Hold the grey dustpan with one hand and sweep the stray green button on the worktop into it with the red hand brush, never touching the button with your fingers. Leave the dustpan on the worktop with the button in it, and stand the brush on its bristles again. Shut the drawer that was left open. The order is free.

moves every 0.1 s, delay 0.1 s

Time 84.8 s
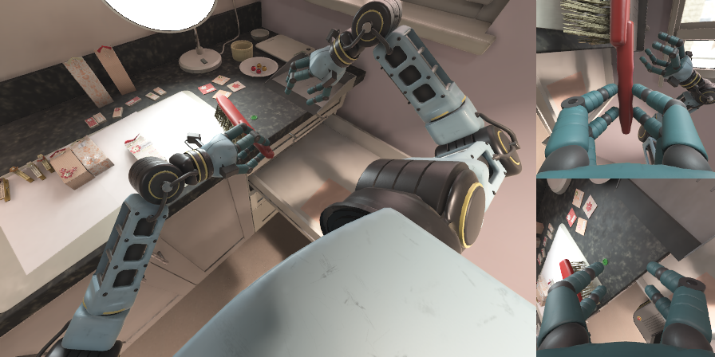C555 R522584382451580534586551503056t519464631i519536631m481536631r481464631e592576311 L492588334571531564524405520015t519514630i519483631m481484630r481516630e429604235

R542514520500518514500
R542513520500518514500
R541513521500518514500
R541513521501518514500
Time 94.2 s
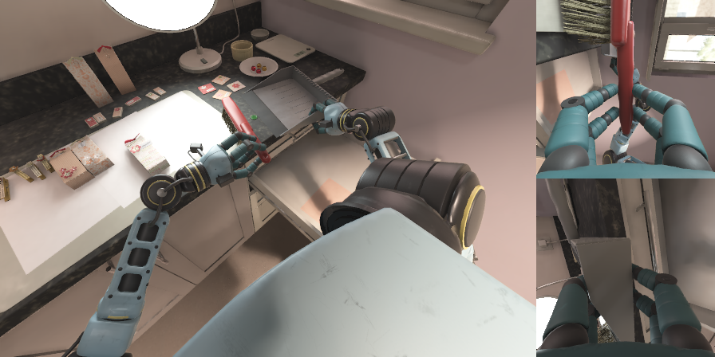C555 R537610386465553577522585452000t519487627i519503629m481504629r481488629e580606275 L491593336578512562508401509015t518514630i519483630m481485630r481516630e432609230

Le458475507
Le453467509
Le457462511
Le464460511
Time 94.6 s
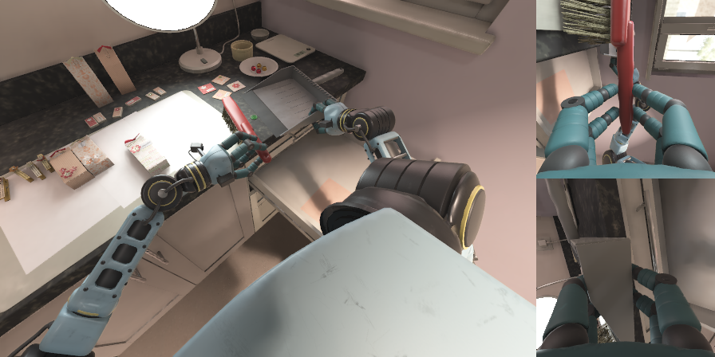C555 R537609386465553577522585452000t519487627i519503629m481503629r481488629e580606275 L491592335578512562508401508015t518514630i519483630m481485630r481516630e420602232

L501500500e474463512
L507500504500501499500e491476515
L517501511498502499500e509489519
L533502519e527497527
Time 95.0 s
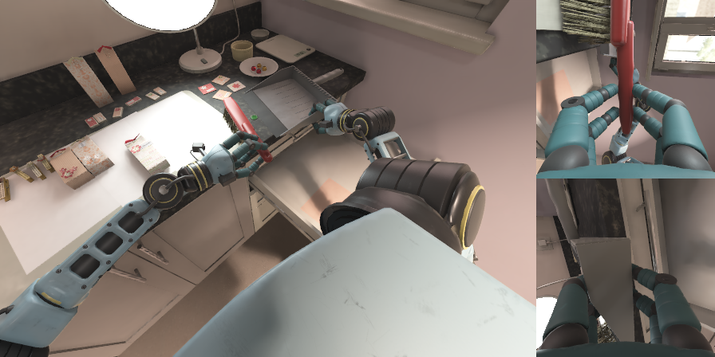C555 R537610386465553577522585452000t519487627i519503629m481503629r481488629e580606275 L493593337578511561507401509015t518514630i519483630m481485630r481516630e410589236

L547501526499501501500e538493534
R498499498t500503500r500540470 L550499525498500506500
R496499497 L545495522495500512500
R491498494 L538491519493500516500
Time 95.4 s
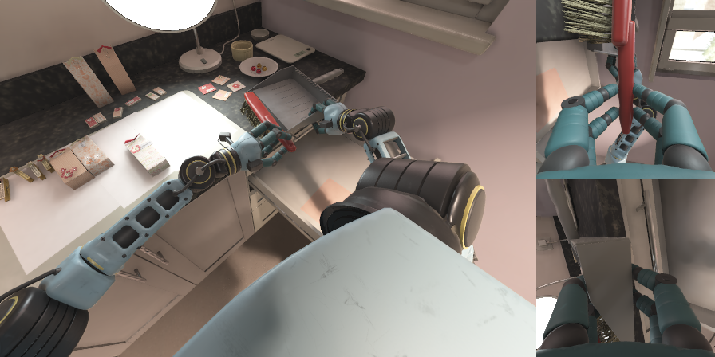C555 R536610386465553577522585452000t519487627i519503629m481503629r481488629e580606275 L508594346579516560511401512015t518515630i519483630m481485630r481516630e421586247

R486498491t500505499 L533490517493500516500
R483499489 L523495511498500505500
R482499488 L512501504504500494500
R485499490 L502503500507500487500
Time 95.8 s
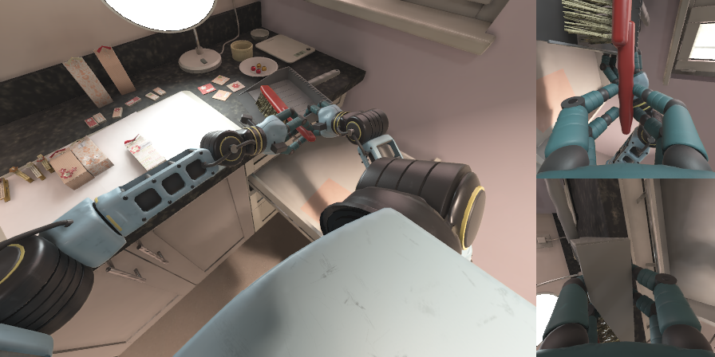C556 R532610383465553577522585452000t519486628i519503629m481503629r481488629e578608274 L518592352576529558523404518015t518515630i519484630m481485630r481516630e429568259

R487498492 L498502498507499487500
R493499495 L498492498506499491500
L497483497504499495500
L485475493503497498500
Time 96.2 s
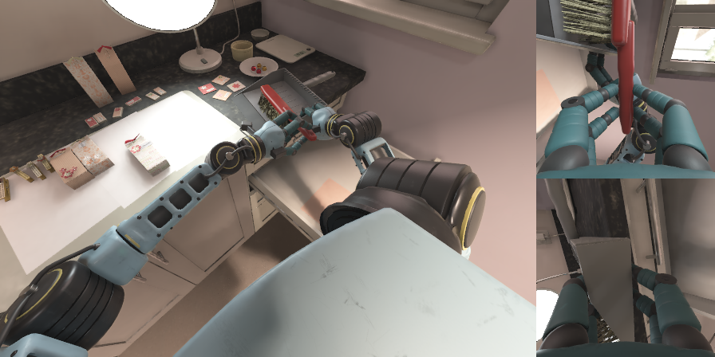C555 R528610381465553577522585452000t519486628i519503629m481503629r481488629e577609273 L519591352579514560509401511015t518515630i519484630m481485630r481516630e433582255

Rt500504499 L469475489503493499500
L455482484503490500500
Rr500540469 L448491481502488500500
L444497481501487500500
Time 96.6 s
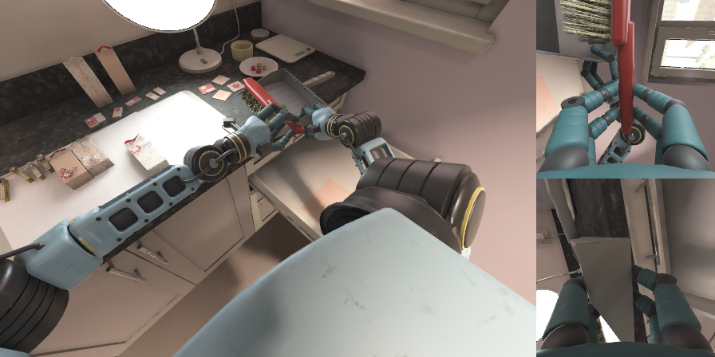C555 R528610381465553577522585452000t519486628i519503629m481503629r481488629e577609273 L507584349573512567507401509015t518515630i519484630m481485630r481516630e420573253

L444499482501487500500
L453500486501489501500r500462474
L466500490501492501500
L482499494
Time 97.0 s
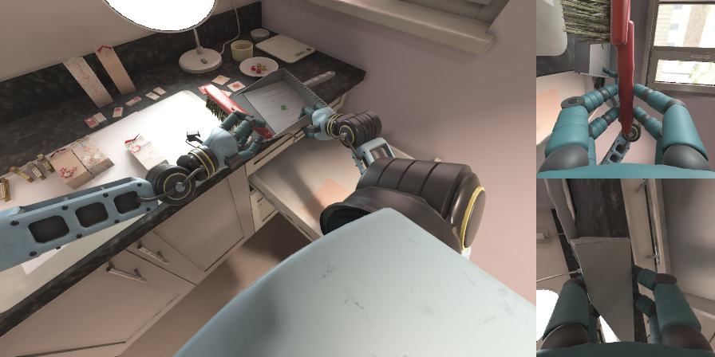C555 R528610381465553577522585452000t519486628i519503629m481503629r481488629e577609273 L489584343562511578505401510015t518515630i519484630m481485630r481516630e407552248

hold
hold
Rm500464466
hold
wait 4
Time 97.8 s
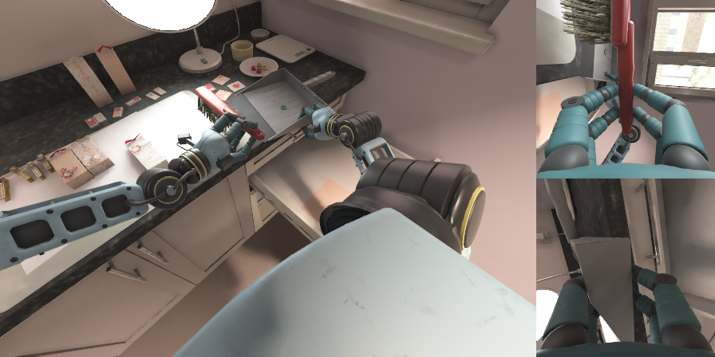C555 R528610381465553577522585452000t519486628i519503629m481503629r481488629e577609273 L486584343560511579505401510015t518515630i519484630m481485630r481516630e405550246

hold
R506500504501498499500 L495503494501499500500
R512500511501497499500 L491509489502499499500
R520500519501495498500 L490517488
R525499525501494498500 L492522491502500500500
